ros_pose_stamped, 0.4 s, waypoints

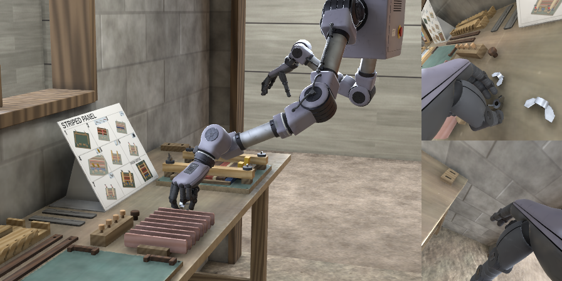R 480 -339 237, 0 0 -100, 100 0 0, 96, tips 15 -12 123, 26 105 124, 5 106 125, -16 106 122, -40 102 103. L 349 686 24, 0 0 -100, -42 -91 0, 31, tips 15 -24 124, 22 -69 126, 5 -70 126, -11 -40 66, -27 -37 59. Base. Camera -558 2257 597, 45 -87 -20, -89 -46 1
right_pose: {position: {x: 0.4802, y: -0.3393, z: 0.2371}, orientation: {x: 0.707, y: 0.707, z: 0.000, w: 0.000}}
right_gripper: {position: 0.0960}
right_thumb: {thumb_x: 0.0150, thumb_y: -0.0121, thumb_z: 0.1231}
right_index: {index_x: 0.0259, index_y: 0.1055, index_z: 0.1244}
right_middle: {middle_x: 0.0050, middle_y: 0.1064, middle_z: 0.1253}
right_ring: {ring_x: -0.0161, ring_y: 0.1062, ring_z: 0.1217}
right_little: {little_x: -0.0397, little_y: 0.1020, little_z: 0.1032}
left_pose: {position: {x: 0.3494, y: 0.6859, z: 0.0237}, orientation: {x: 0.976, y: -0.216, z: 0.001, w: 0.001}}
left_gripper: {position: 0.0309}
left_thumb: {thumb_x: 0.0151, thumb_y: -0.0237, thumb_z: 0.1240}
left_index: {index_x: 0.0225, index_y: -0.0695, index_z: 0.1255}
left_middle: {middle_x: 0.0050, middle_y: -0.0697, middle_z: 0.1258}
left_ring: {ring_x: -0.0113, ring_y: -0.0397, ring_z: 0.0662}
left_little: {little_x: -0.0270, little_y: -0.0373, little_z: 0.0593}
base: {forward: 0.0000, left: 0.0000, turn_left: 0.000}

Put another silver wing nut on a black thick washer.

right_pose: {position: {x: 0.4797, y: -0.3394, z: 0.2368}, orientation: {x: 0.707, y: 0.707, z: 0.000, w: 0.000}}
right_thumb: {thumb_x: 0.0150, thumb_y: -0.0120, thumb_z: 0.1231}
right_index: {index_x: 0.0259, index_y: 0.1054, index_z: 0.1244}
right_ring: {ring_x: -0.0161, ring_y: 0.1062, ring_z: 0.1218}
left_pose: {position: {x: 0.3513, y: 0.6864, z: 0.0139}, orientation: {x: 0.979, y: -0.202, z: 0.001, w: 0.001}}
left_gripper: {position: 0.0311}
left_thumb: {thumb_x: 0.0150, thumb_y: -0.0237, thumb_z: 0.1240}
left_index: {index_x: 0.0225, index_y: -0.0688, index_z: 0.1255}
left_middle: {middle_x: 0.0050, middle_y: -0.0694, middle_z: 0.1258}
left_ring: {ring_x: -0.0114, ring_y: -0.0397, ring_z: 0.0662}
left_little: {little_x: -0.0272, little_y: -0.0372, little_z: 0.0593}
base: {forward: -0.0001, left: 0.0000, turn_left: 0.000}
